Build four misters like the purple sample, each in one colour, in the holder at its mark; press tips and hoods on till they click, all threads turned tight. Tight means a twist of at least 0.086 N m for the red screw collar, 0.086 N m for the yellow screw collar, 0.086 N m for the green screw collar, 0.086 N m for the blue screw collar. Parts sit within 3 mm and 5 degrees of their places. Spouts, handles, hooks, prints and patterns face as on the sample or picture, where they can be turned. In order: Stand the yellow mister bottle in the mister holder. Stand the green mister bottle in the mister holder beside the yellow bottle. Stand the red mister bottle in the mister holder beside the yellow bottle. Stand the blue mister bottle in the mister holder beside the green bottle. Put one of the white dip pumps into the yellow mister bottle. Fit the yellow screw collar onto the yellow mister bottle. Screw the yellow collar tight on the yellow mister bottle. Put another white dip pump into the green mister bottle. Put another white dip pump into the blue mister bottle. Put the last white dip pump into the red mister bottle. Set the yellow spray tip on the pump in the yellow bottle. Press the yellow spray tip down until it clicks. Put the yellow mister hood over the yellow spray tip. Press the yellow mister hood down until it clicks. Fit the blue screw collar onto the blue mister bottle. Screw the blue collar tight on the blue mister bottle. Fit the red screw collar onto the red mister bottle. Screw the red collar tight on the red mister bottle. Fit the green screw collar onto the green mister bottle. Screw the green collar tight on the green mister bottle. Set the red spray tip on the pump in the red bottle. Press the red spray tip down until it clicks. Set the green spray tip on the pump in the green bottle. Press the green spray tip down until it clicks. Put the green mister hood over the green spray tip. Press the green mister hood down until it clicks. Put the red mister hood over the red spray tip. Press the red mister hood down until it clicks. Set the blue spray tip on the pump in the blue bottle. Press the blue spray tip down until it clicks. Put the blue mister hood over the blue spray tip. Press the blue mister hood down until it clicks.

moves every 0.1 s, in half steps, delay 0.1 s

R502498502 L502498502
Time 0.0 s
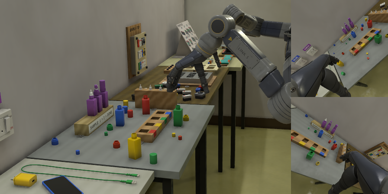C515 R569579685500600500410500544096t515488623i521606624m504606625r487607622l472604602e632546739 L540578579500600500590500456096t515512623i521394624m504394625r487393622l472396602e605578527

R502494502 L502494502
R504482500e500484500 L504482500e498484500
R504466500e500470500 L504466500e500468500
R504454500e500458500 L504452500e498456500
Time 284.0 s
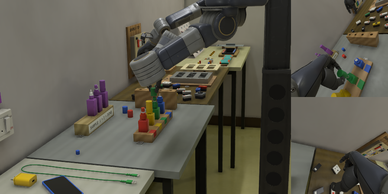C515 R503596777500600500431500572047t515504624i515589625m506543574r490540566l478539560e594516777 L512599666500600499567499426010t515470624i515435625m507455562r490457556l478458551e507558571

hold
hold
L503502497501500504500
L506506494504500505500
L507516496
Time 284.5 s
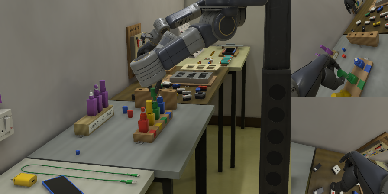C515 R503596777500600500431500572047t515504624i515589625m506543574r490540566l478539560e594516777 L512599666499600500567501426010t515470624i515435625m507455562r490457556l478458551e507559571

L503524497
L499526498
L499526498
L502520499
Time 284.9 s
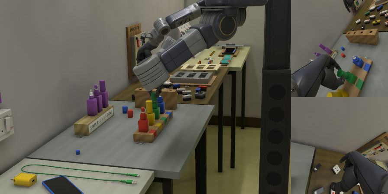C515 R503596777500600500431500572047t515504624i515589625m506543574r490540566l478539560e594516777 L512604665498600501567502426010t515470624i515435625m507455562r490457556l478458551e510561569

L502512499
L501506497
hold
hold
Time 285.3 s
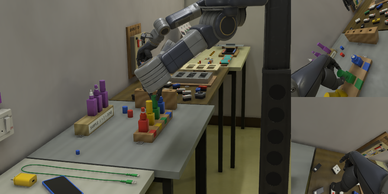C515 R503596777500600500431500572047t515504624i515589625m506543574r490540566l478539560e594516777 L512607665498600501567502426010t515470624i515435625m507455562r490457556l478458551e511563569

L501498497t501493498i501508498
L501494497t500497499i500503499
L502482499t500501500i500499500e491488505
L502472499t500502500i500498500e487484506
L502472499t500503500i500497500e489486506
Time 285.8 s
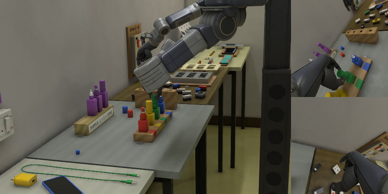C515 R503596777500600500431500572047t515504624i515589625m506543574r490540566l478539560e594516777 L512605665498600501567502426012t515471624i515434625m507455562r490457556l478458551e510562569

L502478499t500503500i500496500
L502488499t500504500i500497500m500501502r500501502l500501501
L501496497m500501507r500502504l500502504
Li500499500m500502507r500503505l501503504
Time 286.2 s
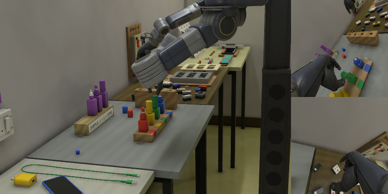C515 R503596777500600500431500572047t515504624i515589625m506543574r490540566l478539560e594516777 L512601666498600501567502426017t514475624i515430625m507455563r490457556l478459551e509560570

Lt501502500m500501507r500501506l501501505
Lm499500505
Lr500500504l500499503
Lt500497500i500503500m500500502r500500503l500500503
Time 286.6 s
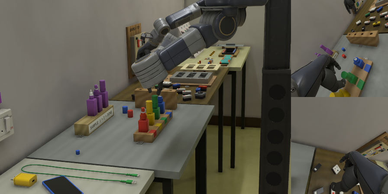C515 R503596777500600500431500572047t515504624i515589625m506543574r490540566l478539560e594516777 L512601665498600501567502426020t515478624i515429625m506457573r490459563l478461557e509559570

L502500499t500496500i500504500
L502502499r500500501
Lt500497500i500504500
Li500504500
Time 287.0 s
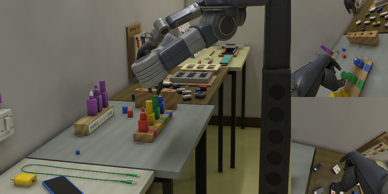C515 R503596777500600500431500572047t515504624i515589625m506543574r490540566l478539560e594516777 L512601666498600501567502426015t515474624i515432625m507457574r490459566l478461560e509560570

Lt500497500i500504500
Li500504500
Lt500497500i500504500
L502500499t499497500i500504500
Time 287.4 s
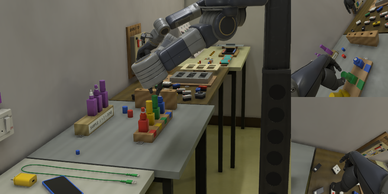C515 R503596777500600500431500572047t515504624i515589625m506543574r490540566l478539560e594516777 L512601666498600501567502426010t516471624i516436625m507457574r490460566l478461560e509560570

L502504499t499497500i500505500
L502510499t500497500i501505500
L501514497t500497500i500505500
L501516497t500497500i500505500
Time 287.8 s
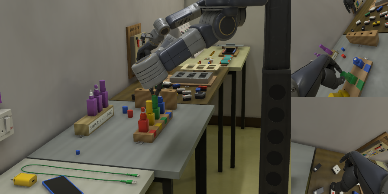C515 R503596777500600500431500572047t515504624i515589625m506543574r490540566l478539560e594516777 L512602666498600501567502426003t515468624i516442625m507457574r490460566l478461560e509560570

L503518497t500497500i500499500
L503522497t500496500
L503528495t500496500
L501530496
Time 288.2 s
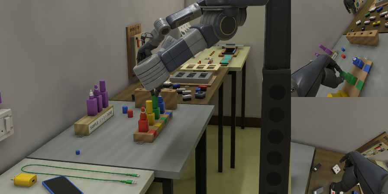C515 R504596777500600500431500572047t515504624i515589625m506543574r490540566l478539560e594516777 L512603666497600502567503426001t515465624i516442626m507457574r490460566l478461560e510561569

L501532497t501496500
hold
Lt501496500
L499534498t501496500
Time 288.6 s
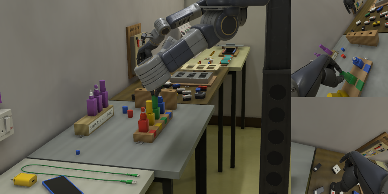C515 R504596776500600500431500572047t515504624i515589625m506543574r490540566l478539560e593516777 L513603666497600502567504426000t514464624i516441626m507457574r490460566l478461560e510562569

hold
Lt501500500
L499530498t502496499i501505499
L499510498t501501499i500501499
L497488499t501509500i500492500e490488507
L488470510t501515501i499487500e481480514
